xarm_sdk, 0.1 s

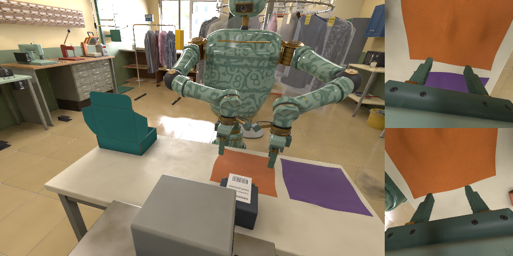R 452 -11 902, 0 -1 -100, 99 -15 0, 65. L 481 179 901, 0 -1 -100, -99 14 0, 65. Base. Camera 1124 21 1328, -86 -22 -45, -26 97 2
right.set_servo_cartesian([451.9, -10.7, 902.5, -180.0, 0.8, 81.3])
right.set_gripper_position(502)
left.set_servo_cartesian([480.8, 179.5, 901.4, -179.9, -0.5, -98.0])
left.set_gripper_position(503)
base.move(0.0, 0.0, 0.0)

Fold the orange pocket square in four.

right.set_servo_cartesian([451.7, -12.4, 902.6, -180.0, 0.7, 81.3])
left.set_servo_cartesian([480.6, 177.8, 901.9, -179.9, -0.3, -97.9])
base.move(1.0, 14.1, -0.1)
